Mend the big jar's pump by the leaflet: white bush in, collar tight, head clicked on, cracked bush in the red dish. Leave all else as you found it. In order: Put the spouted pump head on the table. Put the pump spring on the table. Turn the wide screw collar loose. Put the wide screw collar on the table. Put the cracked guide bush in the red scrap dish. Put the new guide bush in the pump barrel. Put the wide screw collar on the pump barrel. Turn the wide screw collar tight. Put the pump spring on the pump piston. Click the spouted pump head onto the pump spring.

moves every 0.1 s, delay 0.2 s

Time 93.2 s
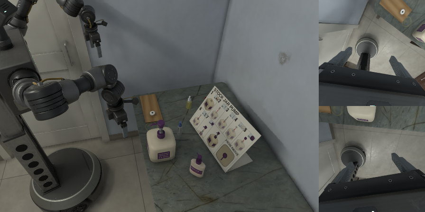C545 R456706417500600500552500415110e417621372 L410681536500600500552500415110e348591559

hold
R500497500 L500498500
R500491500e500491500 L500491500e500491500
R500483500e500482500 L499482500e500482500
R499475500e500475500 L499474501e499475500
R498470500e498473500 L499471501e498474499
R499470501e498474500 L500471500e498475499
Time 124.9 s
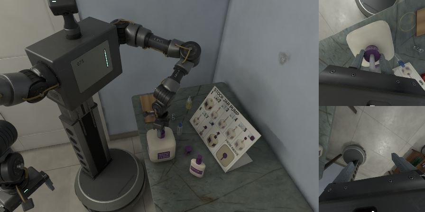C545 R404684320500600500445500417110e347598337 L503754446500600500526500596043e537653486

L500499500500437500500
L500499500500438500500e500507503
L500499500500437500500
L500499500500437500500e500504502
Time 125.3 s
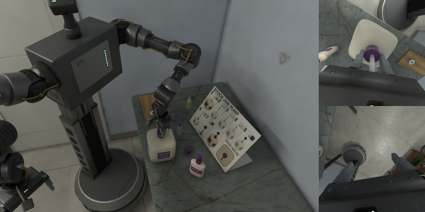C545 R404684320500600500445500417110e347598337 L503754446500600500446500584043e538657488

L500499500500437500500e499499498
L500499500500437500500
L500499500500437500500e500502501
L500499500500437500500
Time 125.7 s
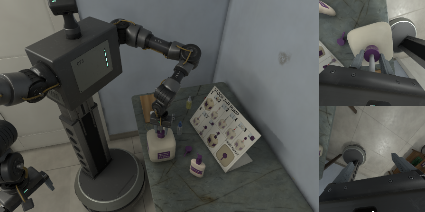C545 R404684320500600500445500417110e347598337 L503753446500600500401500516043e538658489

L500499500500440500511
L500499500500460500500
hold
hold
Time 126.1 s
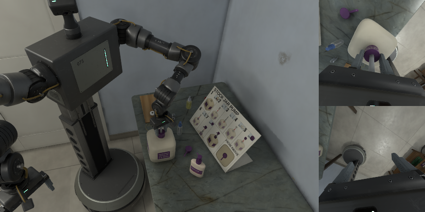C545 R404684320500600500445500417110e347598337 L503753446500600500420500440043e538661490

hold
hold
L500501501500522500500
L500500501500544500500e500491496
L500500500500559500500
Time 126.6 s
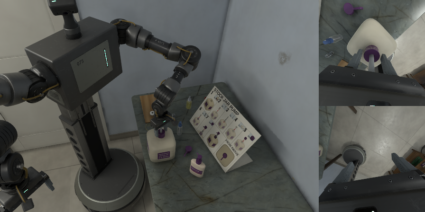C545 R404684320500600500445500417110e347598337 L503753446500600500424500435054e538661490

L500499499500561500500
L499500500500561500500
L500500500500561500500e500489495
L500500500500561500500
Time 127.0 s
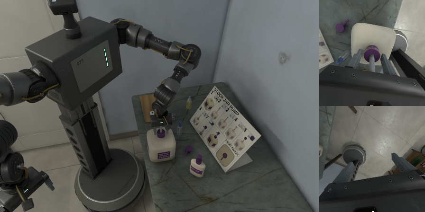C545 R404684320500600500445500417110e347598337 L503753446500600500400500495054e538658489

L500500500500560500500
L500499501500560500500
L500500501500561500500e498489493
L500500500500561500500
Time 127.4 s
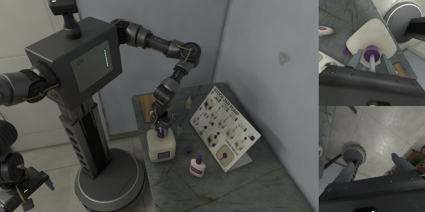C545 R404684320500600500445500417110e347598337 L503753446500600500428500569054e537655487

L500500500500560500500
L500499500500560500500
L500500500500560500500e498490494
L500500500500561500500
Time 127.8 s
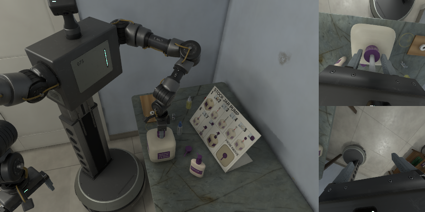C545 R404684320500600500445500417110e347598337 L503753446500600500500500600054e537651485

L500500500500561500500
L500499500500561500500
L501499500500557500500e500498500
L500500500500538501500
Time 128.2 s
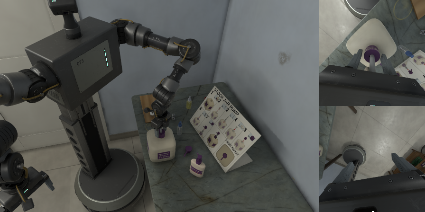C545 R404684320500600500445500417110e347598337 L503753446500600500572500569054e536647482

L500501501500517501500
L500500501500503500500
L500500501500500500478
hold
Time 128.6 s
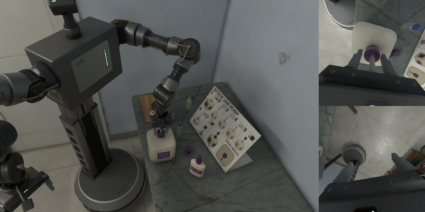C545 R404684320500600500445500417110e347598337 L503753446500600500598500522054e536647482

hold
hold
L500500500
hold
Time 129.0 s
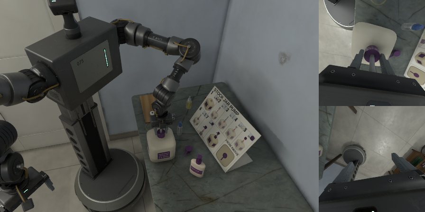C545 R404684320500600500445500417110e347598337 L503753446500600500598500522044e536647482

L500500500500496500500
L500500500500477500500
L500499500500456500500
L500499500500443499500
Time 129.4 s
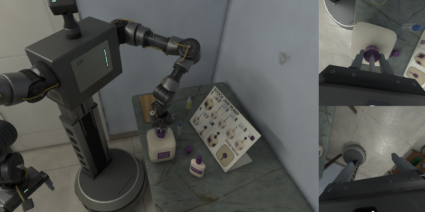C545 R404684320500600500445500417110e347598337 L503753446500600500597500526043e536647482

L500499500500440499500
L500499500500439500500
L500499500501440500500e501508504
L500499500501439500500
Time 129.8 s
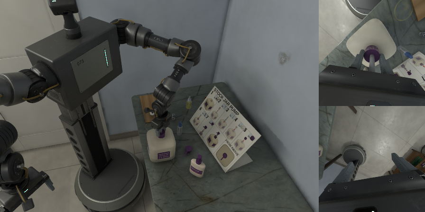C545 R404684320500600500445500417110e347598337 L503753446500600500554500584043e537651485

L500499500501440500500
L500499500501439500500e500506502
L500499500501439500500
L500499500501439500500
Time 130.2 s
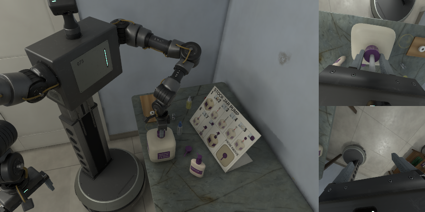C545 R404684320500600500445500417110e347598337 L503753446500600500478500597043e538655487

L500499500501440500500
L500499500501440500500e500506502
L500499500500440500500e500495498
L500499500500439500500
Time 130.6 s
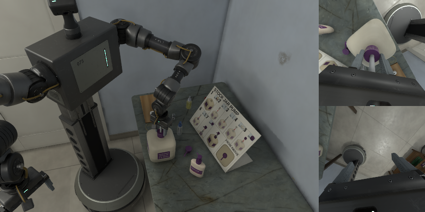C545 R404684320500600500445500417110e347598337 L503753446500600500414500551043e538658488

L500499500500439500500e500500500
L500499500500439500500
L500499500500443500500
L500498501500462500500
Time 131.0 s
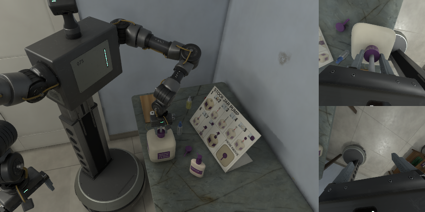C545 R404684320500600500445500417110e347598337 L503753446500600500404500473043e538658488

L500497501500483500500
L500497500
L500498500
hold
